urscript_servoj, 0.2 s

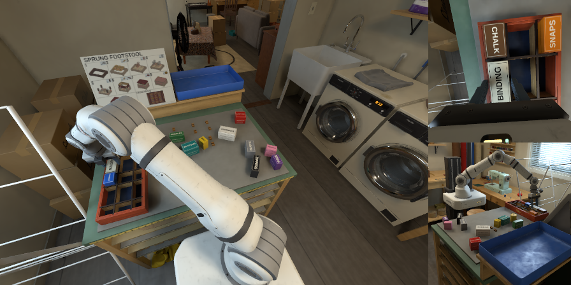R joints -43 49 77 -12 45 52, 580 442 81, 21 0 -98, -3 -100 -1, 51. Torso joints 544. Base. Camera 0 126 715, 65 -20 -73, -30 -95 0
servoj([-0.7510, 0.8550, 1.3484, -0.2012, 0.7923, 0.9107])
rq_move(137)
set_torso([0.544])
set_base([0.000, 0.000, 0.0000])

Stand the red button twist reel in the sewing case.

servoj([-0.7509, 0.8423, 1.3463, -0.1984, 0.8064, 0.9066])
set_base([0.000, 0.000, -0.0002])
